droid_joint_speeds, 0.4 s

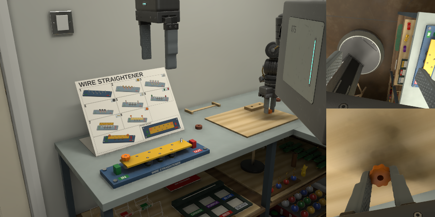R joints 85 131 -120 106 -56 -6 -59, 8 -664 49, 0 0 -100, -85 -53 0, 28. L joints 149 10 -127 106 -49 50 -145, 457 106 443, 0 0 -100, 50 -87 0, 110. Torso joints 735. Base. Camera 396 734 554, 8 -94 -33, -100 -7 -3

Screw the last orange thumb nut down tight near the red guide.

[-0.19, -0.08, 0.35, 0.36, -0.19, -0.01, -0.18, 0.84, -0.01, -0.01, 0.00, 0.00, 0.00, -0.01, 0.01, 0.00, 0.006, 0.000, 0.000, 0.000]
